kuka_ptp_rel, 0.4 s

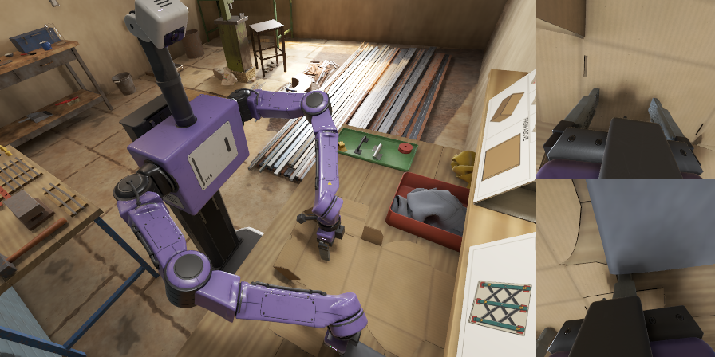R joints 86 26 72 54 -56 -86 50, 637 -229 12, 0 0 -100, 3 -100 0, 0. L joints 97 13 61 84 -64 -73 92, 519 23 16, 9 0 -100, 4 -100 0, 90. Torso joints 709. Base. Camera 650 -418 815, -44 56 -71, 85 51 -13

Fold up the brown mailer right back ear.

R: PTP_REL {A1 0.72, A2 0.93, A3 2.11, A4 1.99, A5 -0.60, A6 -2.45, A7 2.22}
R: GRIP(0.3)
L: PTP_REL {A1 0.16, A2 0.04, A3 -0.03, A4 0.27, A5 -0.04, A6 -0.01, A7 0.21}
L: GRIP(90.0)
SET_base({forward 0.0, left 0.0, turn_left -0.04})
